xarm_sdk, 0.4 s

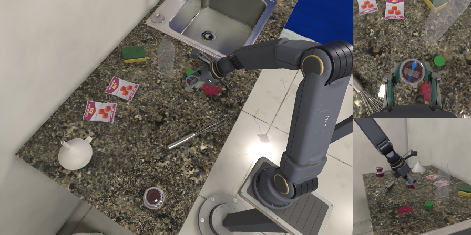R 542 -156 91, 53 19 -83, 33 -94 0, 54. Camera 318 311 821, 22 -38 -90, -79 -61 7
arm.set_servo_cartesian([541.6, -155.7, 90.6, 179.9, -34.1, 19.5])
arm.set_gripper_position(475)

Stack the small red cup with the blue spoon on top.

arm.set_servo_cartesian([513.2, -75.5, 117.9, 179.8, -34.1, 36.6])
arm.set_gripper_position(467)
